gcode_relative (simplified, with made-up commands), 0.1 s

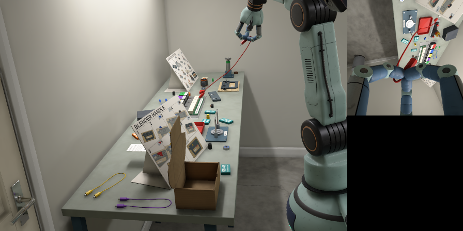R 235 -453 1393, 21 -44 -87, 79 -44 42, 2, tips 0 -9 133, 7 3 129, -6 7 134. Base. Camera 205 1086 1629, 22 -91 -34, -97 -21 -9

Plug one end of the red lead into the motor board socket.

G91 G1 X0.0 Y0.0 Z0.0 A0.0 B0.0 C0.0 S0.0
M100 (base) 3.2 -15.1 0.0
